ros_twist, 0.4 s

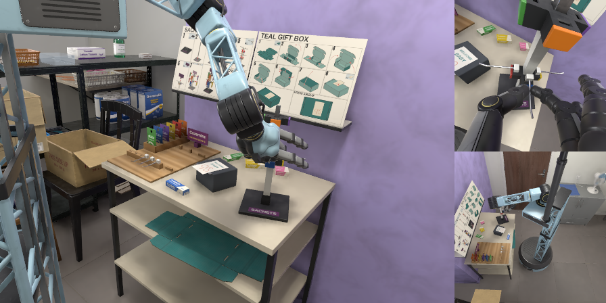R 579 12 208, 63 44 -64, 72 -64 26, 0, tips 0 -13 176, 30 100 174, 0 10 178, -30 100 173. Base. Camera 111 -694 552, 39 84 -37, 92 -39 7

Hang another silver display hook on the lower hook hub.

twist: {linear: {x: 0.001, y: 0.001, z: -0.026}, angular: {x: 0.00, y: 0.00, z: 0.00}}
gripper: {position: 0.000}
thumb: {thumb_x: 0.000, thumb_y: 0.000, thumb_z: 0.000}
index: {index_x: 0.000, index_y: 0.000, index_z: 0.000}
middle: {middle_x: 0.000, middle_y: 0.000, middle_z: 0.000}
ring: {ring_x: 0.000, ring_y: 0.000, ring_z: 0.000}
cmd_vel: {linear: {x: 0.000, y: 0.000}, angular: {z: 0.000}}
